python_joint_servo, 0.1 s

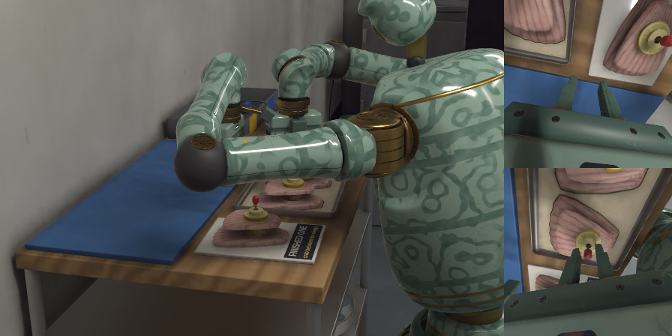R joints 117 -4 -83 101 -117 114 111, 379 98 86, -1 2 -100, -67 -74 -1, 24. L joints 105 57 -68 125 151 -136 -42, 449 245 96, 0 0 -100, -31 95 0, 35. Torso joints 159. Base. Camera -384 1405 601, 52 -79 -32, -84 -55 -1
right.servo_j([2.039, -0.074, -1.445, 1.770, -2.049, 1.991, 1.944])
right.gripper.move(0.024)
left.servo_j([1.837, 0.999, -1.193, 2.174, 2.638, -2.372, -0.741])
left.gripper.move(0.035)
torso.move(0.159)
base.move(0.000, 0.000, 0.000)

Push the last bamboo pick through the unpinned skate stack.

right.servo_j([2.057, -0.073, -1.433, 1.765, -2.036, 2.003, 1.935])
left.servo_j([1.850, 1.018, -1.191, 2.170, 2.658, -2.382, -0.753])
left.gripper.move(0.060)
